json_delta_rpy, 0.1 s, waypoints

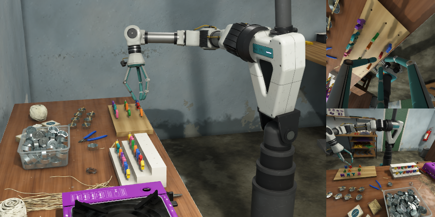R 343 -589 83, 2 34 -94, -100 -2 -2, 29, tips 0 -21 200, 18 11 200, -18 11 200. Base. Camera 894 1190 647, -33 -89 -31, -94 35 0

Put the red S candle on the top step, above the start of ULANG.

{"arm": {"position": {"x": 1.5, "y": -1.5, "z": -19.6}, "grip": 0.12, "thumb": {"thumb_x": 0.0, "thumb_y": 5.0, "thumb_z": 0.0}, "index": {"index_x": -4.0, "index_y": -3.0, "index_z": 0.0}, "middle": {"middle_x": 5.0, "middle_y": -3.0, "middle_z": 0.0}}, "base": {"forward": 0.0, "left": 0.8, "turn_left": 0.0}}
